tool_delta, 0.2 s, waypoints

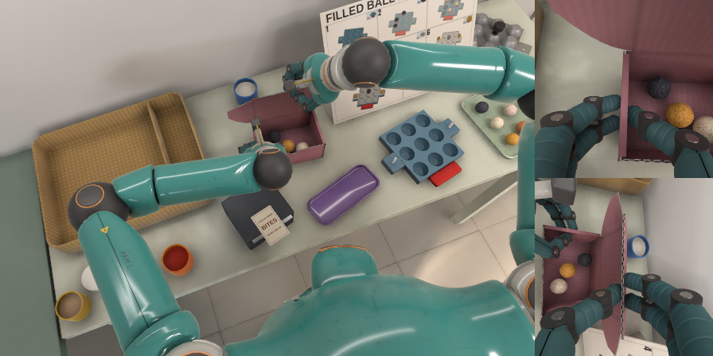R 27 676 489, -43 81 40, -26 -53 80, 0, tips 0 -8 144, 12 7 146, -12 6 146. L -53 828 433, -15 79 59, 97 1 24, 2, tips 0 10 145, 12 -10 146, -12 -9 146. Base. Camera 885, -4 92 40, 100 4 0

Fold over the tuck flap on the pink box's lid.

R494489516483495488500t500511495i500490496m500491496 L500499500500500500498t500489495i500508497m500508497 B500500500
